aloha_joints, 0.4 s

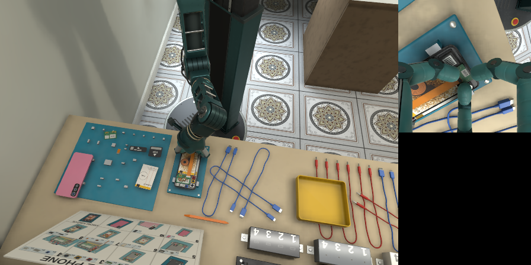R joints -59 13 98 -38 -108 -115, 307 269 27, -12 -9 -99, -92 38 8, 17, tips 0 -16 135, 15 9 136, -15 9 136. Torso joints 650. Base. Camera 547 580 860, -31 -37 -88, -74 67 -1
[-1.028, 0.234, 1.713, -0.666, -1.881, -2.008, 0.12, 0.000, -0.016, 0.135, 0.015, 0.009, 0.136, -0.015, 0.009, 0.136, 0.650, 0.000, 0.000, 0.000]

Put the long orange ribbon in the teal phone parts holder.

[-1.027, 0.231, 1.708, -0.664, -1.875, -2.005, 0.07, 0.000, -0.015, 0.136, 0.011, 0.006, 0.136, -0.012, 0.007, 0.137, 0.650, 0.000, 0.000, 0.001]
